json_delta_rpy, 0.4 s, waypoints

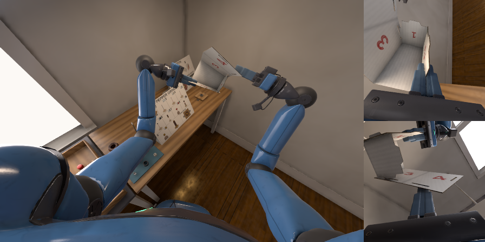R 578 -113 574, 41 90 14, -81 29 51, 0. L 613 53 478, 24 -88 -41, -44 28 -86, 5. Base. Camera 106 14 806, 62 12 -77, 18 -98 0

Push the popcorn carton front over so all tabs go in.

{"right": {"position": {"x": -28.4, "y": 43.7, "z": -44.4}, "rotation": {"roll": -3.1, "pitch": 1.8, "yaw": -5.0}}, "left": {"position": {"x": 0.7, "y": 0.1, "z": 0.0}, "rotation": {"roll": 0.4, "pitch": 0.0, "yaw": 0.3}, "grip": 0.00}, "base": {"forward": -0.1, "left": 0.0, "turn_left": 0.0}}
